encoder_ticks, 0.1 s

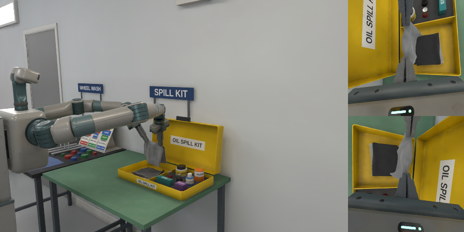R joints 105 39 -110 75 -72 61 -56, 792 -264 218, 28 25 -92, 96 -7 27, 2. L joints 97 4 -97 61 98 -58 -30, 793 -128 222, 29 -40 -87, -96 -12 -26, 3. Torso joints 733. Base. Camera -503 -1559 697, 73 66 -16, 67 -74 -1
3246,2490,800,2900,1224,2747,1412,2,3155,2097,943,2742,3166,1389,1709,3,733,0,0,2048

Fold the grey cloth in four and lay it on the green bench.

3211,2457,804,2821,1217,2715,1377,1,3127,2054,939,2631,3166,1410,1645,0,733,0,0,2048
